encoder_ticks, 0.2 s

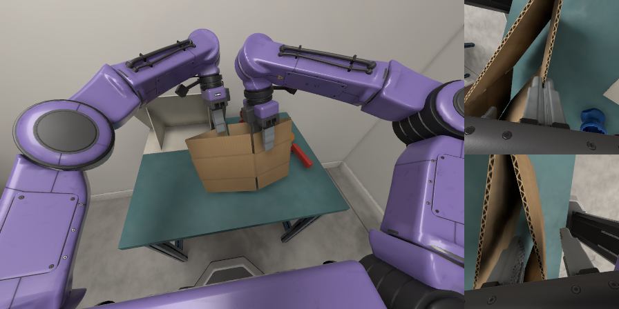R joints 125 34 75 95 -2 -138 5, 436 -145 248, -24 -16 -96, -92 -27 27, 50. L joints 122 -5 56 45 21 -128 15, 517 -25 243, -36 -10 -93, 89 26 -37, 2. Torso joints 641. Base. Head -8 50. Camera 128 -9 572, 64 -9 -77, -14 -99 0
3467,2430,2901,3126,2030,476,2102,50,3431,1990,2690,2557,2290,587,2217,2,641,0,0,2048,1956,2616

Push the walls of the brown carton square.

3466,2429,2902,3125,2029,477,2102,10,3430,1990,2690,2555,2292,585,2217,0,641,0,0,2048,1956,2616
